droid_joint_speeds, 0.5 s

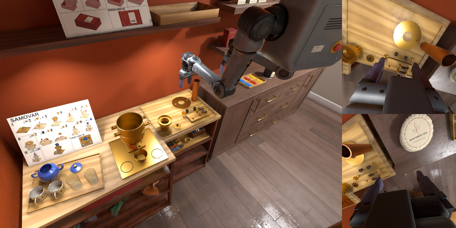R joints 18 -7 -36 87 19 -106 17, 464 1 1092, 0 0 -100, 0 -100 0, 94. L joints 6 1 12 92 -1 -97 13, 468 334 1025, 3 0 -100, 42 -91 1, 76. Torso joints 703. Base. Camera -566 763 1732, 71 -22 -67, -28 -96 3

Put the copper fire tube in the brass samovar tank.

[0.00, 0.00, 0.00, 0.00, 0.00, 0.00, 0.00, 0.00, 0.38, -0.04, -0.51, -0.51, 0.20, 0.08, 0.44, 0.19, 0.000, 0.000, 0.000, 0.000]
